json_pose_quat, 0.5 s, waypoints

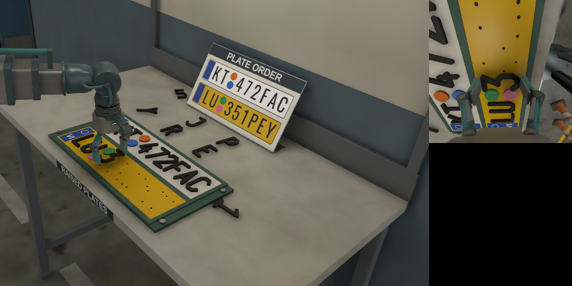R 532 -227 30, 0 0 -100, -100 0 0, 73. Camera -6 -1157 710, 61 60 -51, 73 -68 7
{"arm": {"position": [0.532, -0.227, 0.030], "rotation": [0.002, -0.708, 0.706, -0.001], "gripper": 0.073}}

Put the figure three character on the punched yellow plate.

{"arm": {"position": [0.532, -0.226, 0.019], "rotation": [0.002, -0.705, 0.709, -0.001], "gripper": 0.064}}
